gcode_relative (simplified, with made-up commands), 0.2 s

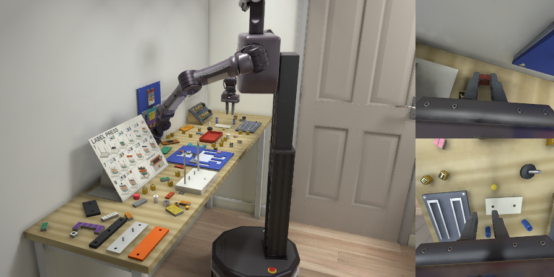R 156 -478 112, 0 0 -100, 94 -33 0, 25. L 627 25 25, 55 -8 -83, -14 -99 0, 19. Base. Camera 224 1854 766, 3 -94 -34, -100 -3 1

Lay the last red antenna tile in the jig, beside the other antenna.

T2 G91 G1 X-17.9 Y0.7 Z29.7 A0.1 B0.1 C-0.5 S10.4
